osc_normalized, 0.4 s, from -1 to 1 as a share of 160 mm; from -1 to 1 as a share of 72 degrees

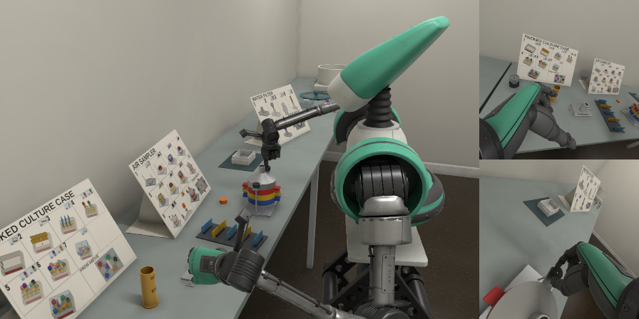R 364 -560 131, 0 0 -100, 6 -100 0, 9, tips 15 30 124, 17 65 125, 6 43 67, -10 40 59, -21 40 54. L 378 284 241, 0 -82 -57, -100 1 -1, 68, tips 15 9 124, 15 -103 125, 6 -44 74, -10 -40 66, -21 -39 60. Base. Camera 154 1136 828, 17 -92 -36, -98 -18 -1

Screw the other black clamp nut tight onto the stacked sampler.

[-0.004, 0.005, -0.003, 0.003, -0.003, -0.076, 1.00, -0.003, -0.055, 0.020, -0.012, 0.055, 0.020, 0.000, 0.007, -0.015, 0.001, 0.006, -0.010, -0.003, 0.008, -0.015, 0.000, 0.000, 0.000, 0.000, 0.000, 0.000, -0.41, 0.000, 0.000, 0.000, 0.000, 0.000, 0.000, 0.000, 0.000, 0.000, 0.000, 0.000, 0.000, 0.000, 0.000, 0.000, 0.000, 0.000, 0.000]
